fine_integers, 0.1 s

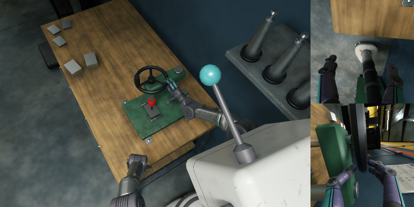R 549 -181 323, 100 10 0, 0 0 100, 20, tips 0 -16 96, 8 15 97, -8 16 97. L 310 98 133, 0 0 -100, 0 -100 0, 83, tips 0 50 96, 8 -49 97, -8 -49 97. Camera 100 157 1110, 42 -26 -87, -52 -86 1
54943,-18085,32287,11619,12766,12843,2035,0,-1621,9576,760,1500,9696,-760,1586,9667,31028,9837,13308,-31414,6,2,8320,0,5004,9598,760,-4935,9670,-760,-4935,9670

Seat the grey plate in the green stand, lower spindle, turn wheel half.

54924,-18071,32308,11619,12765,12842,1225,0,-1217,9576,760,999,9696,-760,1084,9666,31010,9840,13312,-31415,6,-3,8320,0,5005,9598,760,-4936,9670,-760,-4936,9670
